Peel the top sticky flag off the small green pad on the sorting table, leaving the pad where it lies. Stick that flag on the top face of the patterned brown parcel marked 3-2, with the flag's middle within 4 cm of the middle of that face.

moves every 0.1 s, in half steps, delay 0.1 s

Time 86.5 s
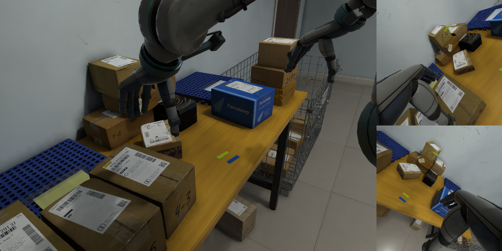C530 R572555408500600500433500575093t515490622i521603619m504605623r487605619l472601598e650472340 L479558360501600499566499425093t515510622i521397619m504395623r487394619l472398598e572477345

hold
Lm500501500
Li498500500m500515501r500508502l500502501
Li496500500m500539494r500536501l501519507
Li495500500m501557477r501558485l504543503
Lm502549466r503559464l508560482
Lm502528471r504536463l509547467
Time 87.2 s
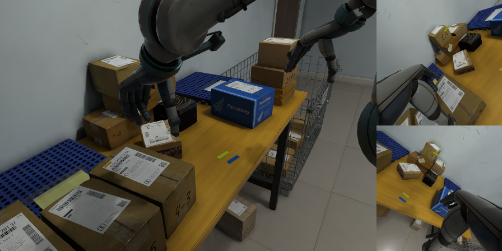C530 R572555408500600500433500575093t515490622i521603619m504605623r487605619l472601598e650472340 L479558360501600499566499425070t515510622i516397619m505454603r489454606l476443601e572477345

Lr503514474
Ll502506485
Lm500501498r500501495l501501496
Rt507504501i500503499m500501500 Ll501500498
Rt534523501i501509496m500510498r500504498 Lr500501498
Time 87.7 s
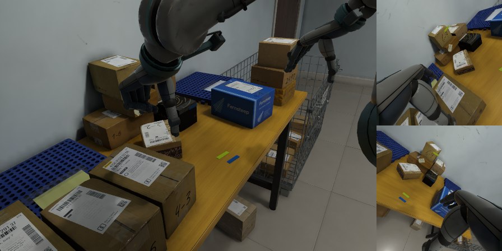C530 R572555408500600500433500575093t517491622i521604619m504605623r487605619l472601598e650472340 L479558360501600499566499425064t515510622i516397619m506464587r491468580l481467572e572477345

Rt556553489i503523487m500522492r498514493l497504497 Ll501500499
Rt550577469i505529479m500531486r497523486l494509493 Lr500500499
Rt513585455i504525479m501533477r496528479l491515487 Lr500500499
Rt486562463l492514485
Rt479533480i501503497m500508492l496505494
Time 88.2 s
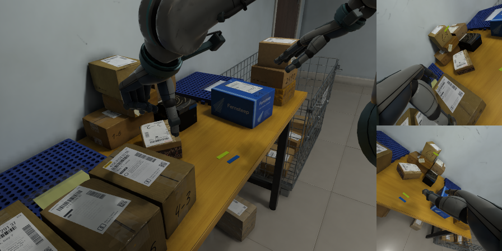C530 R572555408500600500433500575037t571591581i526638595m505646601r483636599l463617586e650472340 L479558360501600499566499425064t515510622i516397619m506464587r491469578l482467571e572477345

Rt487511494i501498502m500499501r499504495l498502497
Rt493498505i501492508m500477518r499495504l499498502
Rt491489513i502487512m500422521r502450523l501480515
Rt485482516i502478516m501398491r507404505l511438515
Rt479484511i501481512m501415459r508404471l518420489
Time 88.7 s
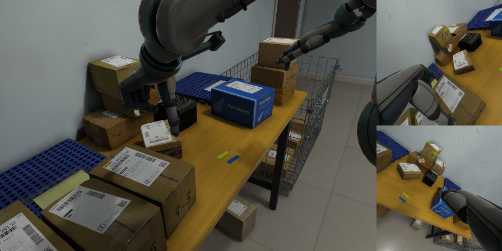C530 R572555408500600500433500575000t550591589i529624608m504572621r482585618l465592601e650472340 L479558360501600499566499425064t515510622i516397619m506464587r491469578l482467571e572477345

Rt483488506i500487507m501458458r510441455l515437467
Rt492497499i500494503l511473470
Rt498496502m500497491l506494482
Rt498497503m500498493r500498492l502499492
Rt499497503m500499495r500499497l501499497 Le497490488
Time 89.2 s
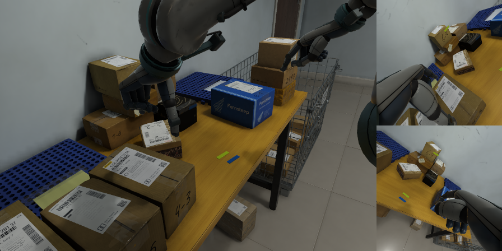C530 R572555408500600500433500575000t533579594i529610615m505529577r492526573l481529566e650472340 L479558360501600499566499425064t515510622i516397619m506464587r491469578l482467571e572477345

Rt500499500r500499497l501500498 Le491478469
Rr500500498l501500499 Le488470457
Le486470451
R498500500 L500500500t500495500i499504501e486472455
R490512505500492500500 L511508515t500488500i499511503e500488478
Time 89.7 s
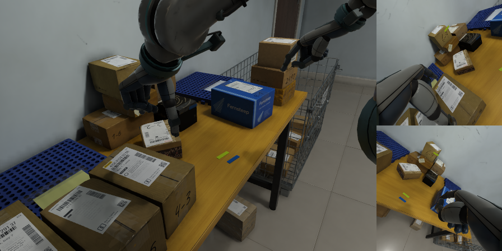C530 R572555408500600500433500575000t533578594i529610616m505529574r492526570l481529564e650472340 L480558360501600499566499425063t515509622i516398619m506464587r491469578l482467571e569470335

R479524508500482502500 L525518534t500488500e516504503
R469536513500478504500 L534526549t500490498i500508502
R465542517502478504500 L539532557t500490491i500508496e525514516
R461550513502478502500 L541538561500498500500t500489486i500511486e517508507
R459554512502476502500 L546542562t501489487i501511483e508502501
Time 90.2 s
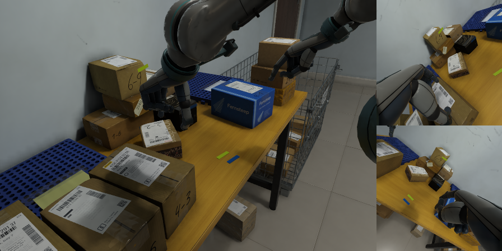C530 R564565412498600501421498561000t533578594i529610616m505529574r492526569l481529564e649481352 L488566372500600499566499425034t515489614i515415617m506464587r491469578l482467571e574473337

R457558514500476504500 L548548564t502488491i502509488e496498500
R459564516500478504500 L550554568t501489495i502510495e493504513
R461568515502478504500 L548560570t501489497i501510499e486508519
R463568513502478504500 L548564568502500500500t500495499i500504499e480512528
R465570511502478502500 L546568562t500499499i500503499m500500499r500501498l501500499e490524541
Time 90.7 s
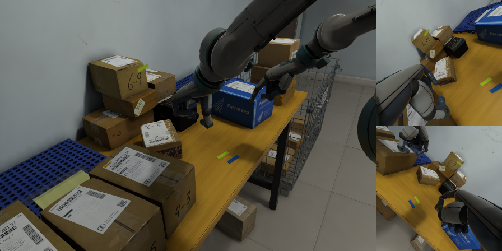C530 R554580415496600501410496544000t533578594i529610616m505529574r492526569l481529564e647496364 L500579389500600499567499426012t517474604i517429605m506464587r491469578l482467571e572474340

R467570511502478504500 L541570559t501500500i500505500m500499500r500500499l501500500e505540554
R471570511500478504500 L541574555t500499500i500504500e515550559
R475566510500478504500 L537572551t500497500i500504500m500500501l500500501e517554555
R478562506502478504500 L532568543t500499499i500502499e516554549
R480558504502478504500 L527564536502498500500t500496498i501505498m500501497r500501497l501500498e516552543
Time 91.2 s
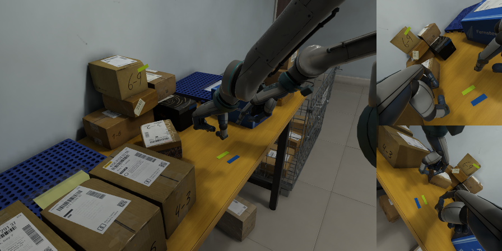C530 R545600418493600501403493522000t533578594i529610616m505529574r492526569l481529564e642524374 L512601405500600499567499426007t517471604i518434605m506464587r491469578l481468571e573487355

R484548505502478502500 L521556528t500501500i500501500m500500499r500500499l501500500e513548537
R488542505502478502500 L516548523t500497500i500504499m500500499r500501498l501500499e511542529
R492524503500486502500 L511530513t500500501i500498501m500499502r500500501l500500501e508526517
R496508500500496502500 L505510506e505510506
Le502502500
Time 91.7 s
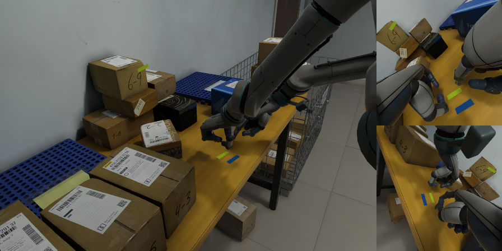C530 R542609419491600500401491508000t533578594i529610616m505529574r492526569l481529564e639538373 L516611410501600500567500426005t517470604i518435605m506464586r492469578l482468570e575495362

hold
hold
hold
R492510503 L504520498e505516510
R482518504 L508540495e506530518
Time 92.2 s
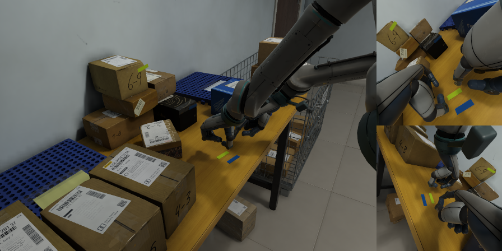C530 R542609419491600501401491508000t533578594i529610616m505529574r492526569l481529564e638539373 L516612410500600500568500426006t517470604i518435605m506463587r492469578l481468570e575497362

R480526498 L506544499e502532520
R483530493 L502538502e497528516
R489528493 L502530500e495522512
R493524493 L502524500e495518510
R495518494 L500518500e495514508
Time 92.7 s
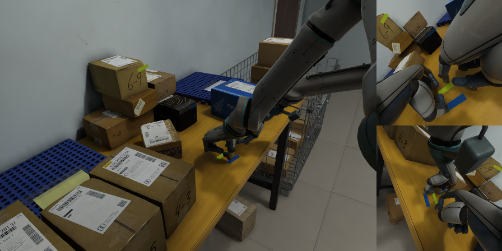C530 R538617418491600500401491508000t533578594i529610616m505529574r492526569l481529564e632545370 L517622409500600500567500426006t517470604i518435605m506463587r492469578l481468570e575503366

R496514496 L500516500e497510506
Le498506504
R498502500
hold
Li499500500
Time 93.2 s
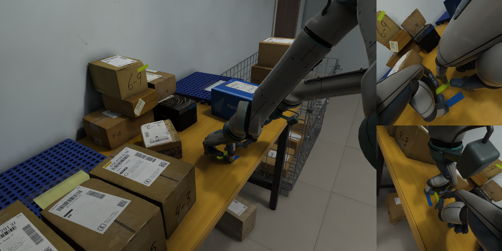C530 R537618417491600501401491508000t533578594i529610616m505529574r492526569l481529564e631546369 L517624409500600500567500426006t517470604i518435605m506463587r492469578l481468570e574505367

hold
L500504500
Le494500501
L500504500
hold
Li500499501
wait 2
L500498500
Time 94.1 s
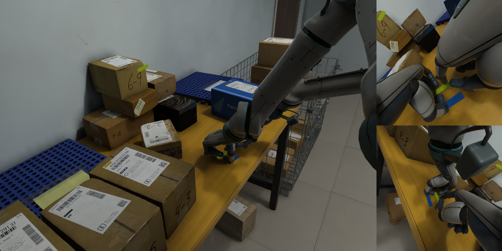C530 R537618417491600501401491508000t533578594i529610616m505529574r492526569l481529564e631546369 L517624410500600500568500426006t517470604i518435604m506463587r492469578l481468570e573505367

L500492500i499499502
L498494502i499499501
L496498502
L496502502i500501499
L498506502
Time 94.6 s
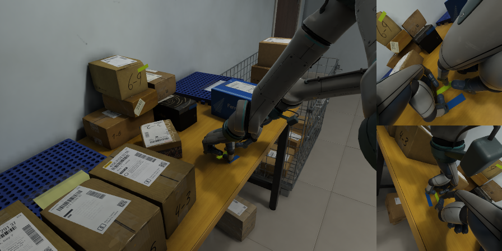C530 R537618417491600501401491508000t533578594i529610616m505529574r492526569l481529564e631546369 L516623410500600500567500426006t517470604i518434606m506463587r492469578l481468570e573504367

L498510500
L500510500
hold
Li500499501
hold
L502506498498500500500
hold
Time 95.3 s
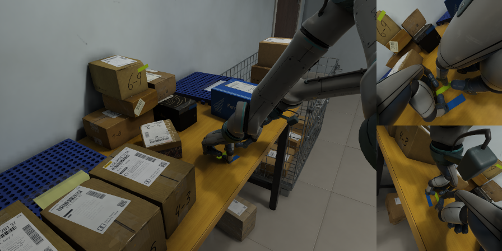C530 R537618417491600501401491508000t533578594i529610616m505529574r492526569l481529564e631546369 L516624410500600501568500426005t517470604i518435604m506463587r492469578l481468570e573505368

Li499498502
Lt500495500i500503501
R498504502 Li500504500
R496508504 L500504498
Lt500498500i500504500
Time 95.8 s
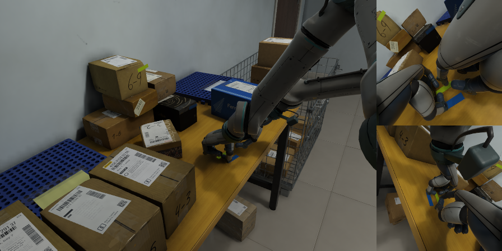C530 R537619418491600500401491508000t533578594i529610616m505529574r492526569l481529564e630547369 L516624410500600500568500426000t517466604i518438604m506463587r492469578l481468570e573505368

R498502502 Lt500498500i501504500
R498502500 Lt500498500i501504499
R500504500 L502504500t500497500i501504499
R500504500 Lt500497500i500504499
R500506502 Lt501500499i500502499m500501499r500500499
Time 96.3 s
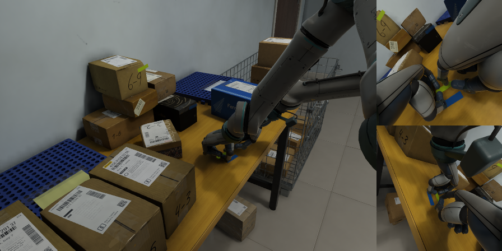C530 R537620418491600501401491508000t533578594i529610616m505529574r492526569l481529564e630548368 L516624410500600500568500426000t517463604i519442604m506463587r492469578l481468570e573505368

R500508500 Lt501499498i500503498m500502496r500501496l501500497
R500508500 Lm500502496l502501496
R500510502 Lt500497499i500503499m500502496r500501496
R498510500 Li501504499m500502496r500501496l501501496
R500508500 Lm500502496r500501496l501500497
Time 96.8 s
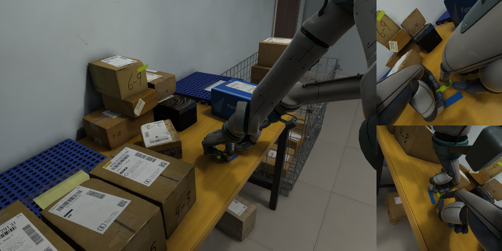C530 R537622418491600501401491508000t533578594i529611615m505529574r492526569l481529564e629550367 L516624410500600500568500426000t518463604i519442604m507466582r492470573l483469565e573505368

Li501504498m500501496r500501496l501500497
hold
Lm500500497r500500497l501500499
hold
Ri499498501 L500502500
hold
L500500500
L500498500
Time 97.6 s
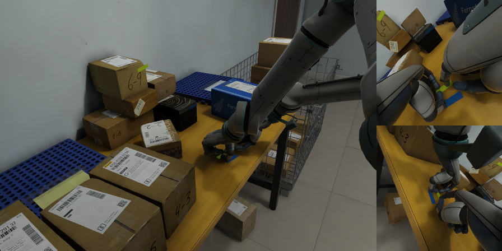C530 R537622418490599500401490508000t533578594i529611615m505529574r492526569l481529564e629550367 L516624410500600500568500426000t518463604i519442604m507467576r492471569l483469562e573505368

Ri499498501 Lm500500499r499500498
L500498500t500497498
L500496500
Ri499497502
L500496502i500504498
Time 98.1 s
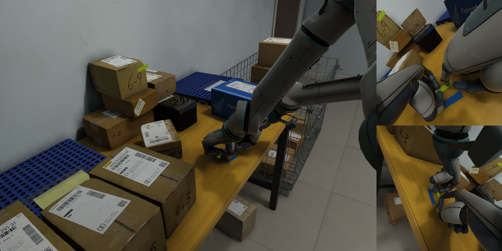C530 R537622418490599500401490508000t533578594i529611615m505529574r492526569l481529564e629550367 L516623410500600500568500426000t518463604i519443604m507467575r492471569l483469561e573504367

L500496502
Ri499498501 L500494502
hold
L500498502
R500506500 L500498502
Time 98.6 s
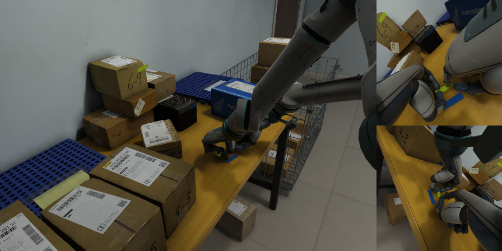C530 R537622418490599500401490508000t533578594i529611616m505529574r492526569l481529564e629550367 L516622410500600500568500426000t518463604i519444604m507467575r492471569l483469561e573503367

hold
hold
Ri499498500
hold
Lt500497499i501504498r500501501
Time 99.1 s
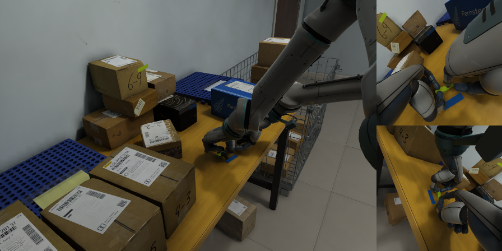C530 R537622418490599500401490508000t533578594i529611615m505529574r492526569l481529564e629550367 L516622410500600500568500426000t518463604i519444604m507467575r492471569l483469561e573503367

Ri499496501 Lr499500502
Lt500497498r499500502
Ri499495501 L500500500i500503498r499499502
Lr500499502
Lr500499502
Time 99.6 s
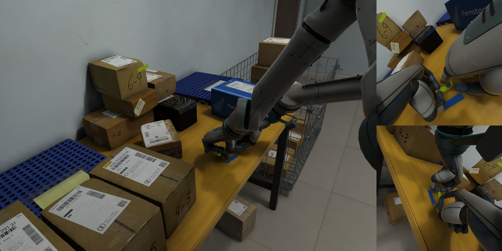C530 R537622418490600500401490508000t533578594i529611614m505529574r492526569l481529564e629550367 L516622410500600500568500426000t518463604i519444604m507467575r491471572l483469562e573503367

Lr500499502
Ri500495502 Lr500499502
Ri500496502
Ri500495503
hold
Ri499493503
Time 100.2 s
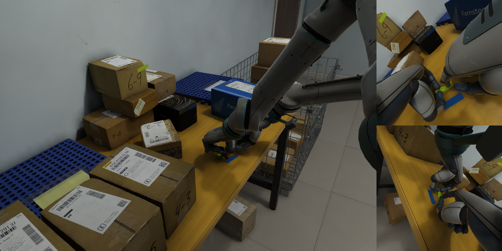C530 R537622418490599500401490508000t533578594i529611615m505529574r492526569l481529564e629550367 L516622410500600500568500426000t518462604i519444604m507467575r491469575l484469562e573503367

Ri499494503
Lr499496510
L500498502
Ri499495502 Lr500497508
L502496502r500499506
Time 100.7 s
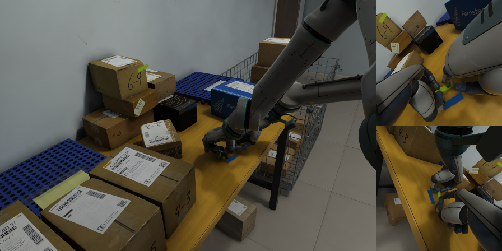C530 R537622418490599500401490508000t533578594i529610616m505529574r492526569l481529564e629550367 L516622410500600500568500426000t518462604i519444604m507467575r490466585l484469562e573503367

L502496502r500499505
L502496504r500499505
hold
L502496504
L502496504502500498500
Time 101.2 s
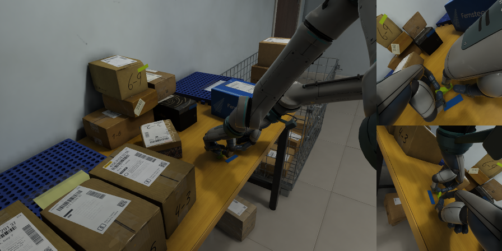C530 R537621418490599500401490508000t533578594i529610616m505529574r492526569l481529564e629550367 L517621411500600500568500426000t518462604i519444604m507467575r490465591l484469562e573502366

L504496504504500498500
Ri500496502 L504496504504500496500
L504498504504500496500
L502498504505500494500r500499505
Ri500497501 L504498504505500494500
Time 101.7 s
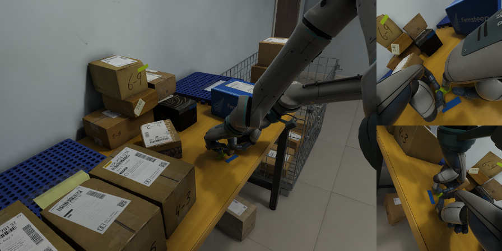C530 R537621418490599500401490508000t533578594i529610616m505529574r492526569l481529564e629550367 L518620412504600504568500426000t518462604i519444604m507467575r490464592l484469562e571500366

L504498504507500493500r500499505
L504498504507500491500r499499505
Ri499496501 L502498504507500491500r499498505
L502498504509500491500r500498505
L502496504509500491500
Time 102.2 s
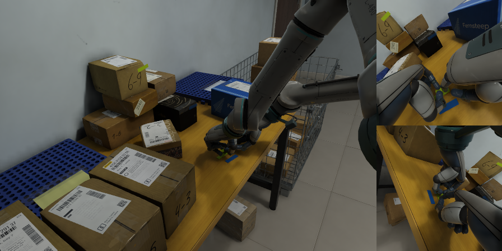C530 R537621418490599500401490508000t533578594i528609616m505529574r492526569l481529564e629550367 L520620413511599510568500426000t517462604i519443604m507467575r490462601l484469562e566499366

L502496502505500494500
Ri500497502
Lr499497504
Ri501498501
L500500502r499498504
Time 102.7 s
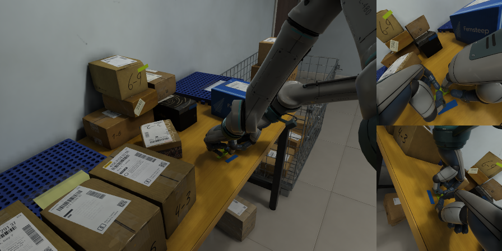C530 R537621418489599500401489508000t533578594i528609617m505529574r492526569l481529564e629550367 L520619413514598513568500427000t518460602i519443604m507467575r489459606l484469562e563498366

Lr499498504
Ri501499500 Lr499498504
Lr499497504
Ri502499500 Lr500496504
Ri502499500 Lr500496504
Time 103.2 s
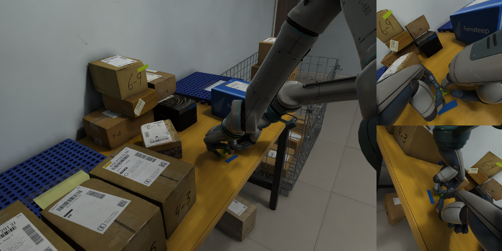C530 R537621419489599500401489508000t533578594i528609616m505529574r492526569l481529564e629550367 L520620413514598513568500427000t518460602i519444604m507467575r488455612l484469562e563498366

Lr500496504
Li501503498r500497503
Ri501500501
Lr500496502
Lr500495502
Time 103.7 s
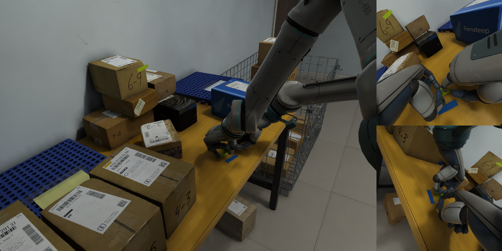C530 R537621419489599500401489509000t533578594i529610616m505529574r492526569l481529564e629550367 L520619413514598513568500427000t518460602i519444604m507467575r488452616l484469562e563498366

Ri502500500 Lr500494502
Ri502501499 Lr500494502
hold
Lr499496502
Ri501499500 Lr499498501
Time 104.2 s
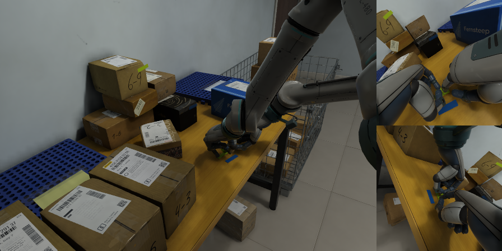C530 R537621419489599501401489509000t533578594i529611616m505529574r492526569l481529564e629550368 L520619413514598513568500427000t518460602i519444604m507467575r489448617l484469562e563498366

L502502502502502498500r498500501
L502502502507502491500r499502500
L502502502513500487500r500503500
L502504500513500485500r501503500
Ri502498501 L504506500511500487500r501501500
